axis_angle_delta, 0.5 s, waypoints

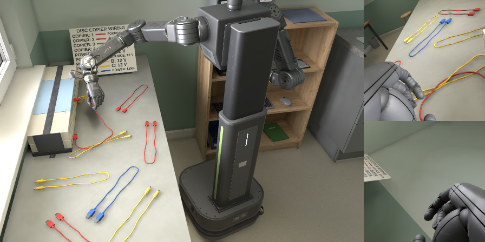R 338 -104 936, 83 27 -49, 37 40 84, 12, tips 14 22 90, 14 57 91, 5 36 62, -8 33 56, -18 33 50. L 175 642 918, -10 25 -96, 98 21 -5, 14, tips 15 -21 90, 14 -57 91, 5 -37 62, -8 -34 56, -18 -33 50. Base. Camera -1084 809 1783, 71 -35 -62, -44 -90 1

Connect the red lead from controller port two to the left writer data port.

right position: 0.0 0.0 0.0; gripper: 1.3; thumb: 0.0 0.0 0.0; index: 0.0 0.0 -0.1; middle: 0.0 0.0 0.0; ring: 0.0 0.0 0.0; little: 0.0 0.0 0.0
left position: -5.9 4.4 -5.5; rotation: 0.29 -0.43 -0.85 19.4; thumb: 0.0 0.0 0.0; index: 0.0 0.0 0.0; middle: 0.0 0.0 0.0; ring: 0.0 0.1 0.0; little: 0.0 0.0 -0.1
